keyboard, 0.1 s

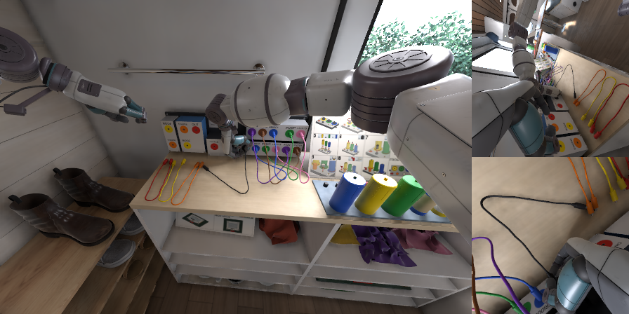R 50 406 621, 77 54 34, -59 81 4, 0, tips 26 43 133, 27 71 135, 9 56 78. L -336 203 493, 5 77 64, -100 0 8, 14, tips 25 -34 134, 26 -82 135, 9 -55 93. Base. Head 0 35. Camera 456, 0 58 81, 100 0 0

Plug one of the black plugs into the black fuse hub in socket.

R> a6 r5 s1 L> x1
